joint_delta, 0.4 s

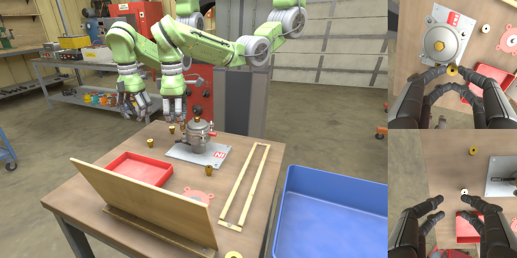R joints 3 -13 45 86 106 163 13, 452 -216 946, 0 0 -100, 0 100 0, 32, tips 18 -24 146, 18 24 147, -18 24 146, -18 -24 146. L joints -34 -3 55 59 123 144 -5, 452 -48 956, 0 0 -100, 95 31 0, 16, tips 19 16 146, 18 -16 146, -18 -6 143, -18 5 143. Torso joints 788. Base. Camera 975 296 1251, -78 -42 -47, -45 89 -5

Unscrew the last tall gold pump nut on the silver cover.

R500501500500500500500501t500500500i500501500m500500500r500500500 L520554392581451563968485t500489495i500517493m500507497r500493497 B500500500
